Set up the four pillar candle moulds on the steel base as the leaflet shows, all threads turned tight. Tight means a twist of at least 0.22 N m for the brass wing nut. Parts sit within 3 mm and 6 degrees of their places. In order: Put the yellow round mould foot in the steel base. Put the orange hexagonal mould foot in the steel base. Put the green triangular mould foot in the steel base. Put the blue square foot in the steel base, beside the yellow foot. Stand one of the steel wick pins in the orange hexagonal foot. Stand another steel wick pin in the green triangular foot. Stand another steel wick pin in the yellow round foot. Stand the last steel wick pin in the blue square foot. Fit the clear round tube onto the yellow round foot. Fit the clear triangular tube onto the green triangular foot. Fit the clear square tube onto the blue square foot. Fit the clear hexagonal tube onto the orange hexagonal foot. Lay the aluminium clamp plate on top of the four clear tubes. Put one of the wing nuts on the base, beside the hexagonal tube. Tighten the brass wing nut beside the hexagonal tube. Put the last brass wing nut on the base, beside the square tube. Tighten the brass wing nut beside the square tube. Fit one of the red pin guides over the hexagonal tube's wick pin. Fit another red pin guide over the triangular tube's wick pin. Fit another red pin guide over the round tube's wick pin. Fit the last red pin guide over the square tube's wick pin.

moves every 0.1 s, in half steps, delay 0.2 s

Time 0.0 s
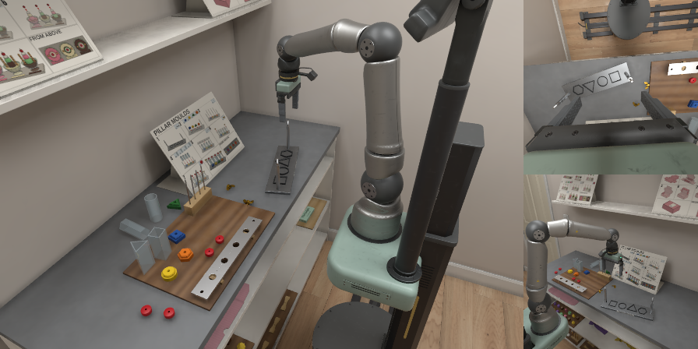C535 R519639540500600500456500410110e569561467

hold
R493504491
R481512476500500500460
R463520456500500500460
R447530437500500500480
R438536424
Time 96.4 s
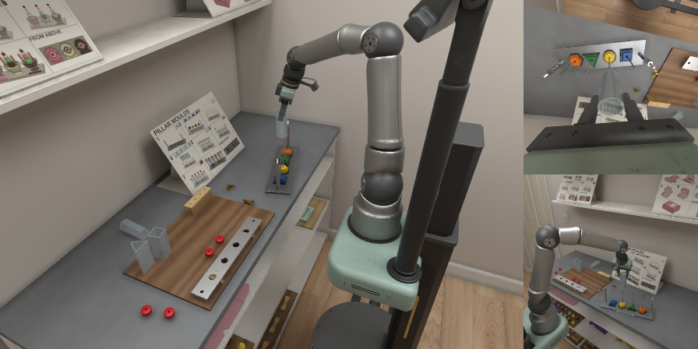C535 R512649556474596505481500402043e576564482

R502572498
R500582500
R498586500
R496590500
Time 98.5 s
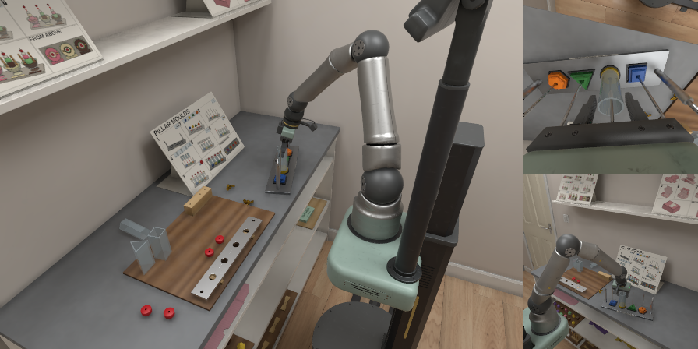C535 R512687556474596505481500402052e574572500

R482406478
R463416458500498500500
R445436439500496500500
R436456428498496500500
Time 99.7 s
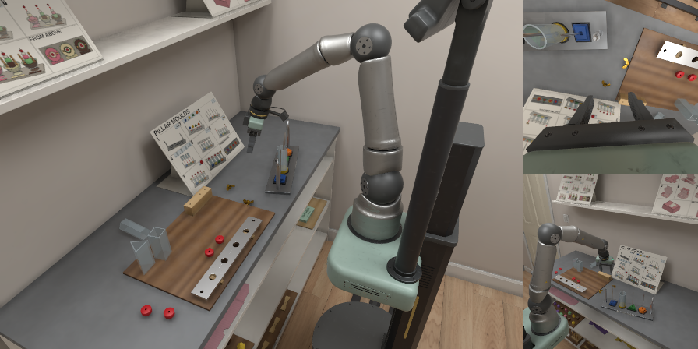C535 R479662519474597503489500401063e564564479

R429512419498494500500
R427514419500494500500
R427514419500496500500
R429512419500496500500
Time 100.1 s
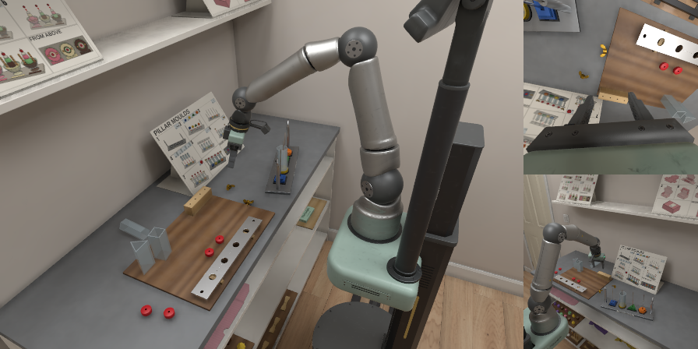C535 R463665501474597502493500400063e555567480

R429512419500494502500
R429514419500494502500
R429514419500496500500e435528497
R429512419500496500500
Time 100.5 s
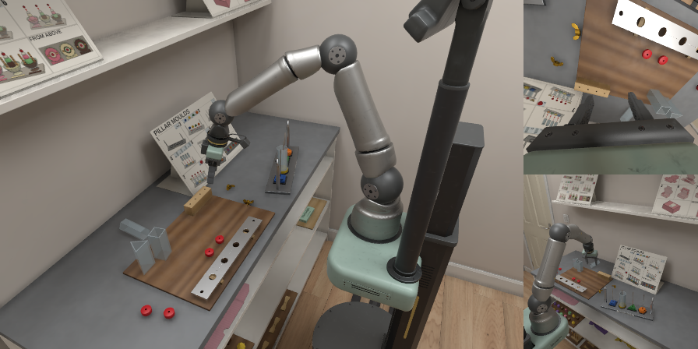C535 R445668481474597501497500400063e542572480

R429512419500494500500
R429512417500494502500
R427514419500496502500
R429514419500496500500
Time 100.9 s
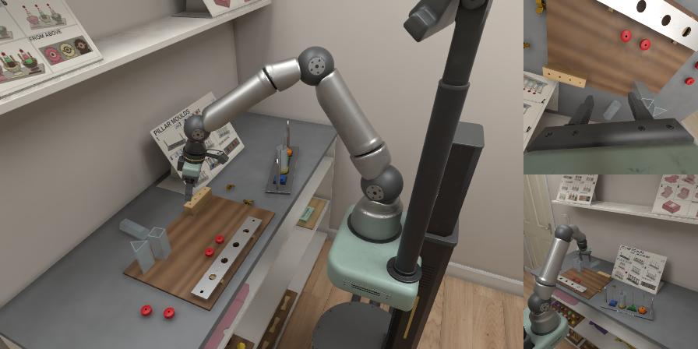C535 R431670465475597500500500400063e526579476

R429516419500494500500
R429518419
R429520421500496502500
R429524421
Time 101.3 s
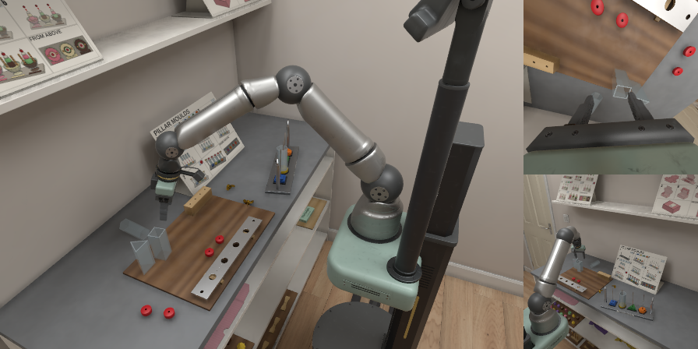C535 R415674448475597499504500400063e511590468

R441528434500498502500
R461528454
R479520476
hold
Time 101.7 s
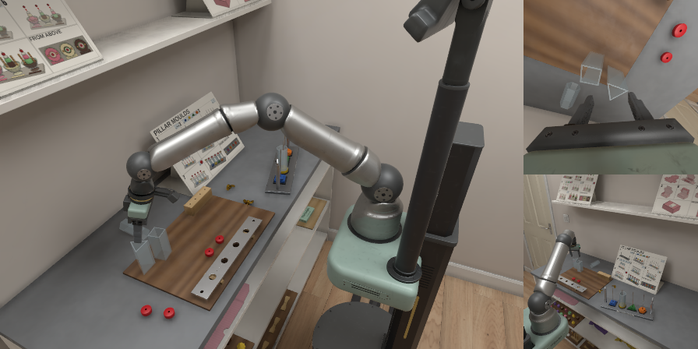C535 R400680431474597499506500400063e500603459

R498502498
hold
hold
hold
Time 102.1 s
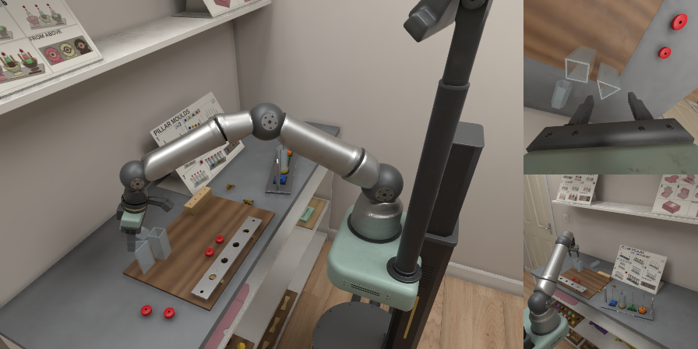C535 R399681430474597499506500400063e499604458

hold
R500512500498498498500e495510509
R500526500e493514511
R500542502e493514507
R502546498e492516503
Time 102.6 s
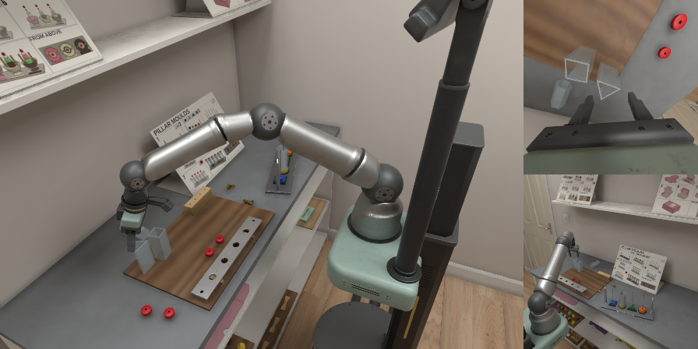C535 R399684431475597498507499400063e498606459

R502542500500498500500
R500528500
R500512500
hold
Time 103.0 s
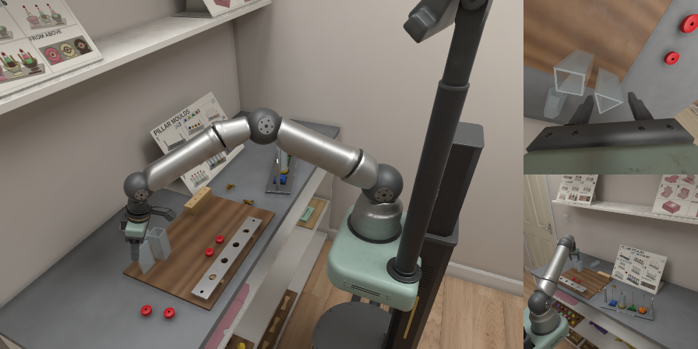C535 R399692430475597498507499400063e496609460

hold
R500500500500500500460
R500500500500500500460
R500500500500500500460
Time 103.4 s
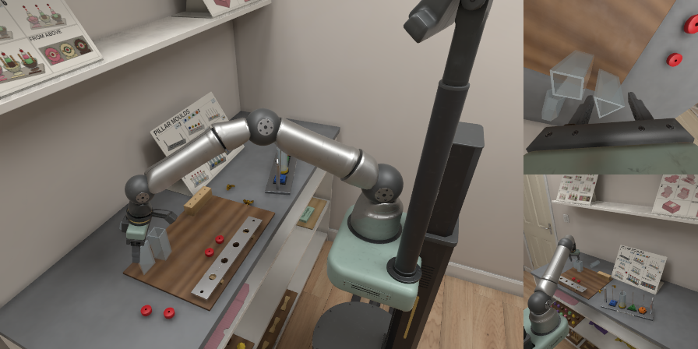C535 R399693430475597498507499400062e496609460

R500500500500500500490
R500500500500500500490
R500500500500500500490
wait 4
R500480500
R500454500
R500422500
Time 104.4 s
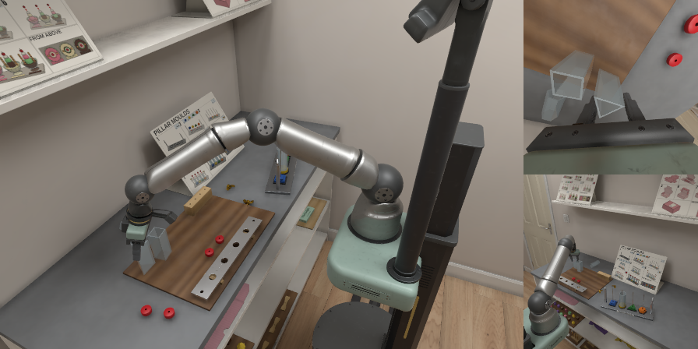C535 R399692430475597498507499400046e496608460

R500402502
R505394508500498500500
R514396517500496500500
R528412537500496500500
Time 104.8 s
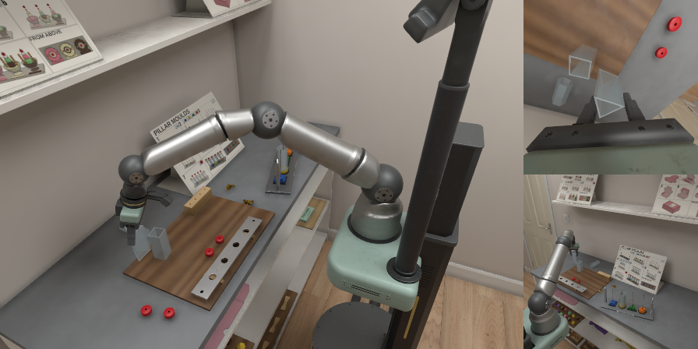C535 R400672431475597497508499400046e500602459

R544430560500496500500
R558456574500496498500
R567478582500496498500e565444560
R567490586500494500500
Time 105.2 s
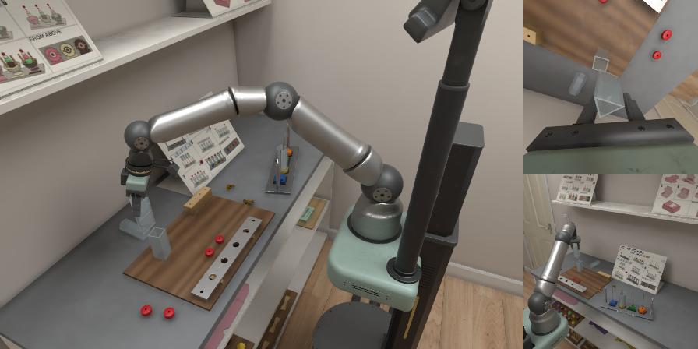C535 R411656445475597496512499401046e511590466

R567492586
R569492583500496498500
R569492585500496498500
R567490586500496498500
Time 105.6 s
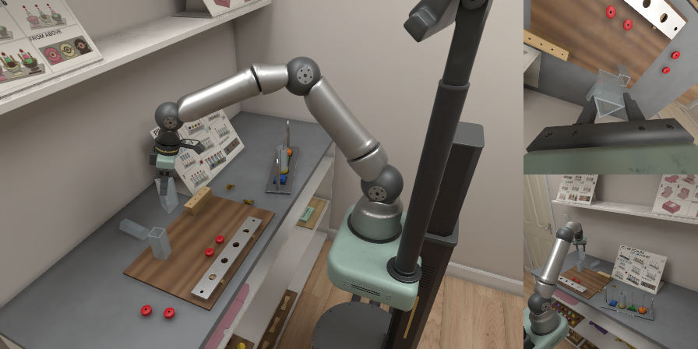C535 R424654461475597496515499401046e527579477

R567490586500496498500
R567492584500496500500
R567492586500496500500
R567492586500494500500
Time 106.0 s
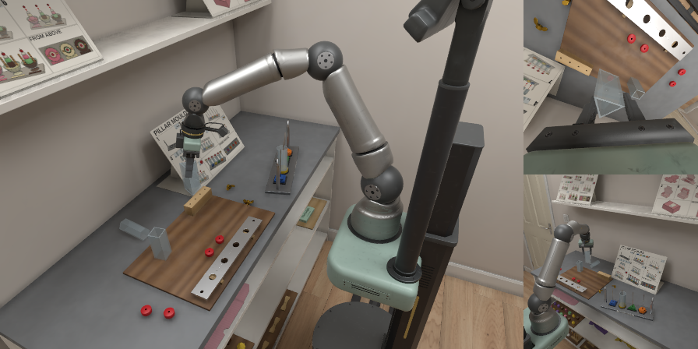C535 R440652480475597495518499402046e542572482

R567492586e556486516
R569492585502496498500
R569492585500496498500
R567492584500496500500
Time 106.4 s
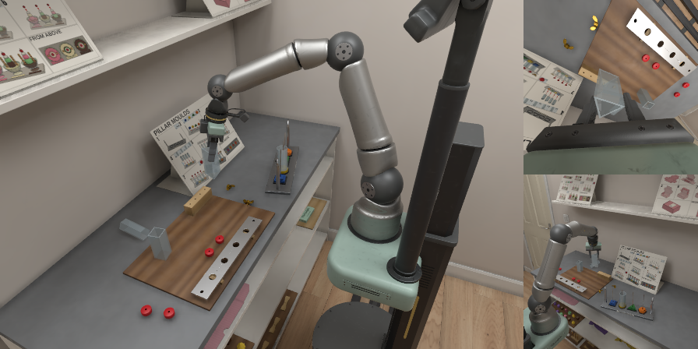C535 R455651498475597494521499402046e555568484

R567494586500496500500
R567492586500496500500
R567492586500496498500
R567492586502496498500
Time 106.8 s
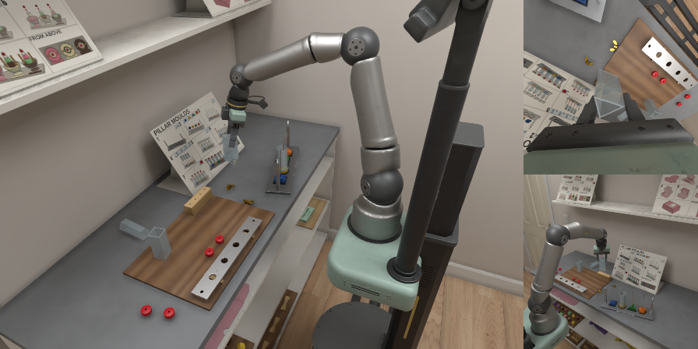C535 R472649519475597493525499403046e564567485

R567492586502496500500
R567492586500496500500e531504523
R567492586500496500500
R567492586500494500500
